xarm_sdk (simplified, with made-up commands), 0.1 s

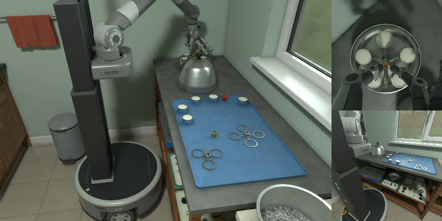R 620 471 902, 12 12 -98, 73 -69 0, 16, tips 0 -20 176, 30 124 157, 0 19 178, -30 125 157. Base. Camera 178 -1257 1508, 11 84 -54, 99 -14 -2
arm.set_servo_cartesian([619.5, 471.1, 901.9, 179.7, -10.0, 46.6])
arm.set_gripper_position(88)
arm.move_thumb(0.0, -20.0, 176.3)
arm.move_index(30.3, 124.3, 156.9)
arm.move_middle(0.0, 19.1, 178.2)
arm.move_ring(-30.3, 125.1, 156.6)
base.move(0.0, 0.0, 0.0)

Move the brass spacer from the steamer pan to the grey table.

arm.set_servo_cartesian([619.6, 471.3, 887.7, 179.8, -10.2, 46.6])
arm.set_gripper_position(0)
arm.move_thumb(0.0, -13.9, 176.3)
arm.move_index(30.3, 123.8, 157.5)
arm.move_middle(0.0, 14.1, 178.2)
arm.move_ring(-30.3, 125.7, 156.4)
